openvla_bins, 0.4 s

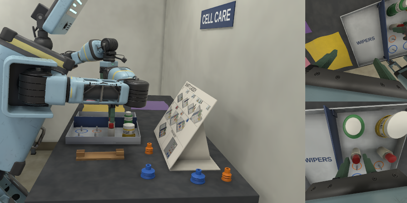R -199 82 1333, -5 97 23, 30 23 -93, 39. L -240 -100 1516, -5 98 22, -40 18 -90, 110. Base. Camera 462, 5 -97 -22

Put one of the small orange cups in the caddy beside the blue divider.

128 125 127 128 128 128 91 128 128 128 128 128 128 255 128 128 128
